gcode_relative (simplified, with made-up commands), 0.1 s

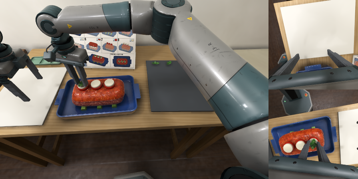R 562 167 130, 0 0 -100, 40 92 0, 31. L 595 402 98, 0 0 -100, 100 -8 0, 128. Base. Head -9 49. Camera 133 -9 548, 64 -10 -76, -15 -99 0

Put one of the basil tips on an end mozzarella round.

T1 G91 G1 X0.0 Y0.0 Z0.0 A0.0 B0.0 C0.0 S40.8
